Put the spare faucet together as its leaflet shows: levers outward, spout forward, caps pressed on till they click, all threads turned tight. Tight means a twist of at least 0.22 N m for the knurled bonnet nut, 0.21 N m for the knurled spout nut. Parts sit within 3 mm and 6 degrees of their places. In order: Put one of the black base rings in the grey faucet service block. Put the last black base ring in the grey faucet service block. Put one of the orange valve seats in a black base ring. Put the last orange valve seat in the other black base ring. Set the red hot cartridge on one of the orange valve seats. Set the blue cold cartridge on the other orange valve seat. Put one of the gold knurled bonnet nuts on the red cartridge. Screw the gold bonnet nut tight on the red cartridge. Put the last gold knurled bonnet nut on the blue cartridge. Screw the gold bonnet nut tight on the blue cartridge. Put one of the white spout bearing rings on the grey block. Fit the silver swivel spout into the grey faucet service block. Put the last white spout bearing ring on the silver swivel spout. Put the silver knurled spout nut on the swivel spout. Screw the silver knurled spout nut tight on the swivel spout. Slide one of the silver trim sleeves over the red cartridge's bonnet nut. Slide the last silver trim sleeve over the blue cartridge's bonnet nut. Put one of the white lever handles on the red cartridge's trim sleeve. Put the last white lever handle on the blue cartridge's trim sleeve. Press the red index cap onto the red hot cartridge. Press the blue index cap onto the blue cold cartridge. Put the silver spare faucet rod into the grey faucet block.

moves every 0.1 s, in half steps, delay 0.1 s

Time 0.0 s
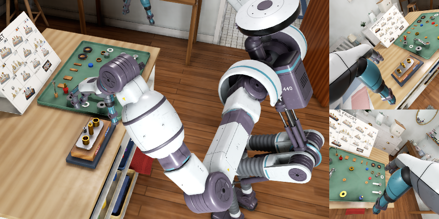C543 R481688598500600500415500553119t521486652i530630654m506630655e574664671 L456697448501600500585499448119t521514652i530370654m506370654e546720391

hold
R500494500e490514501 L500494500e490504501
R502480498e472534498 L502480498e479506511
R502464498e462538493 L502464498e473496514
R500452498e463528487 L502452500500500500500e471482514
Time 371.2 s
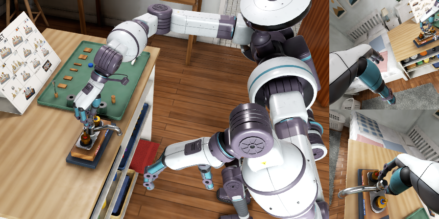C543 R442739480500600500427500432000t505545653i540573654m509556588e504695604 L520677369500600501600500495119t521514652i530370654m506370654e613712363

Rt511506499
Rt512506498i494494497
Rt513506498i493493497
Rt514507497i492493496
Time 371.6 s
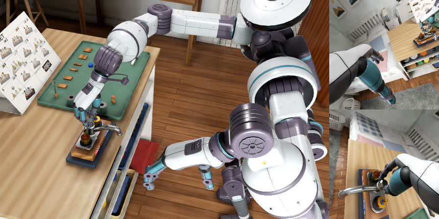C543 R441739480500600500427500432004t508542653i536575655m509556588e504695604 L520677369500600501600500495119t521514652i530370654m506370654e613712363

Rt514509497i492492496
Rt514510497i493491497
Ri495490497
Rt506500500i496501500
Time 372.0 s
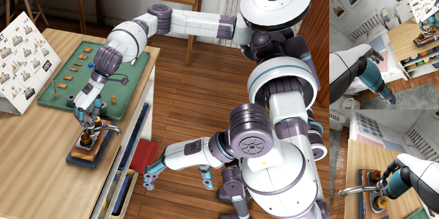C543 R441739480500600500427500432011t518537653i526581655m509556588e504695604 L520677369500600501600500495119t521514652i530370654m506370654e613712363

Rt502497500i498503500
Rt501496500i500504500
Rt497497499i504503499
Rt490500499i510499499
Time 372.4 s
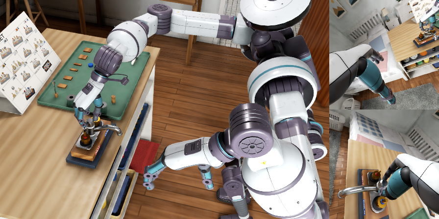C543 R442739480500600500427500432016t522533653i523584655m509556588e504695604 L520677369500600501600500495119t521514652i530370654m506370654e613712363

Rt483506500i515495500
Rt483509500i515491500
Rt490510500i509491500
Rt500511499i501490499
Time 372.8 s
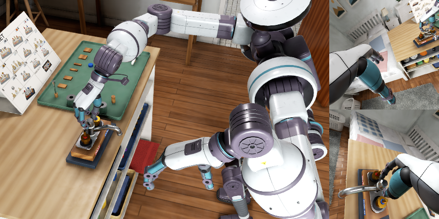C543 R441739480500600500427500432008t504539653i540579654m509556588e504695604 L520677369500600501600500495119t521514652i530370654m506370654e613712363

Rt508512499i495489498
Rt510511499i493489497
Rt511506500i495493498
Ri495493498
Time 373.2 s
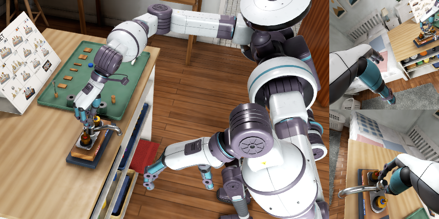C543 R442739480500600500427500432000t505545653i539573654m509556588e504695604 L520677369500600501600500495119t521514652i530370654m506370654e613712363

Rt512506499i495493497
Rt512506498i493493497
Rt513507497i492493496
Rt514508497i492493496
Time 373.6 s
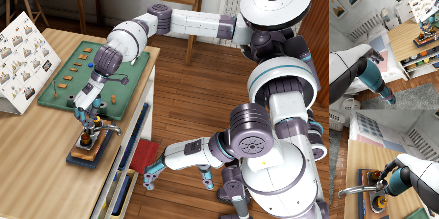C543 R441739480500600500427500432005t510541653i535576655m509556588e504695604 L520677369500600501600500495119t521514652i530370654m506370654e613712363

Rt514509497i493492497
Rt512511497i494491497
hold
Rt503498500i497502500
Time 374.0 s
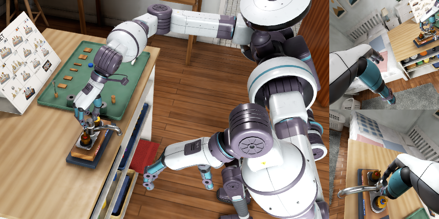C543 R441739481500600500427500432010t520537653i525580654m509556588e504695604 L520677369500600501600500495119t521514652i530370654m506370654e613712363

Rt501495499i499505500
Rt499496499i501505500
Rt493499500i507502500
R500502500t486504500i514497500
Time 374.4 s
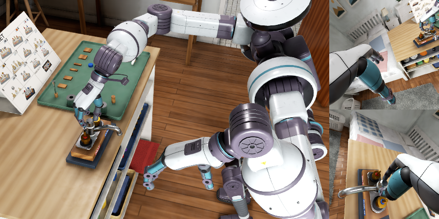C543 R442739480500600500427500432017t521533652i524585654m509556588e504695604 L520677369500600501600500495119t521514652i530370654m506370654e613712363

Rt483508500i517492500
Rt487510500i512491500
Rt496510500i504490499
Rt505511499i496489498
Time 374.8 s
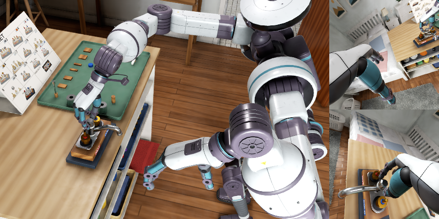C543 R441739480500600500427500432005t502540653i542577655m509556588e504695604 L520677369500600501600500495119t521514652i530370654m506370654e613712363

Rt510512499i493488497
Rt511507500i495492498
Rt511506500i495493498
Rt512506499i495494497
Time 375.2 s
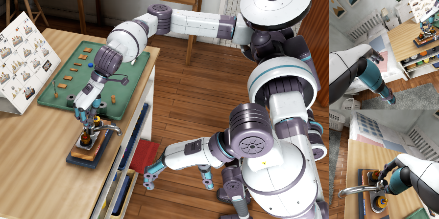C543 R442739480500600500427500432000t505544653i539573654m509556588e504695604 L520677369500600501600500495119t521514652i530370654m506370654e613712363

Rt512506498i493494497
Rt513507498i493493497
Rt513507497i492493497
Rt514509497i493492497
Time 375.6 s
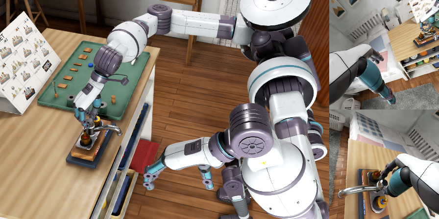C543 R441739480500600500427500432006t511540653i533577655m509556588e504695604 L520677369500600501600500495119t521514652i530370654m506370654e613712363

Rt513510497i494491497
Rt511512497i495490497
Rt504499500i496502500
Rt502497499i498504499
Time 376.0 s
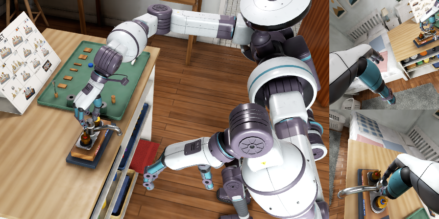C543 R441739480500600500427500432011t520537653i524580655m509556588e504695604 L520677369500600501600500495119t521514652i530370654m506370654e613712363

Rt501496499i500505499
Rt496497500i505503500
Rt489501500i512499500
Rt483506500i516494500
